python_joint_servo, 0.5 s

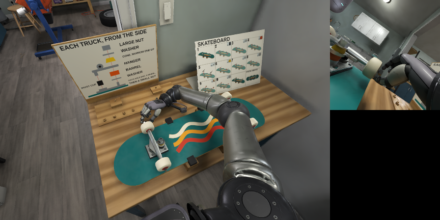R joints 69 45 85 59 -5 -88 -101, 472 -106 107, -32 71 -63, 2 67 74, 14, tips 13 20 104, 12 58 105, 6 36 62, -8 33 55. Torso joints 791. Base. Head -25 52. Camera 119 -34 637, 56 -26 -79, -42 -91 0
arm.servo_j([1.211, 0.781, 1.488, 1.031, -0.093, -1.529, -1.758])
arm.gripper.move(0.014)
arm.move_thumb(0.013, 0.020, 0.104)
arm.move_index(0.012, 0.058, 0.105)
arm.move_middle(0.006, 0.036, 0.062)
arm.move_ring(-0.008, 0.033, 0.055)
torso.move(0.791)
base.move(0.000, 0.000, 0.000)
head.move(-0.435, 0.906)

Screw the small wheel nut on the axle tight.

arm.servo_j([1.229, 0.788, 1.476, 1.047, -0.113, -1.514, -1.742])
arm.gripper.move(0.003)
arm.move_thumb(0.012, 0.029, 0.104)
arm.move_index(0.013, 0.051, 0.105)
